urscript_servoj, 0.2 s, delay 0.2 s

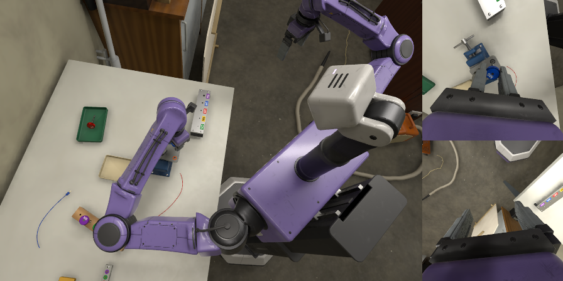R joints 156 77 57 118 -5 -145 100, 366 -337 269, 0 0 -100, 0 100 0, 94. L joints 76 52 117 126 -35 -139 -145, 393 167 129, 0 0 -100, -100 -1 0, 29. Torso joints 651. Base. Camera 110 334 949, 24 -30 -92, -66 -74 7
servoj([2.7177, 1.3408, 0.9999, 2.0570, -0.0790, -2.5361, 1.7489]) # right
rq_move(0) # right
servoj([1.3278, 0.9105, 2.0489, 2.1923, -0.6027, -2.4231, -2.5240]) # left
rq_move(177) # left
set_torso([0.651])
set_base([0.000, 0.000, 0.0000])

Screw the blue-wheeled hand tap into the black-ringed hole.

servoj([1.3386, 0.9131, 2.0378, 2.1915, -0.6070, -2.4114, -2.4766]) # left
rq_move(147) # left
set_base([0.000, 0.000, 0.0001])
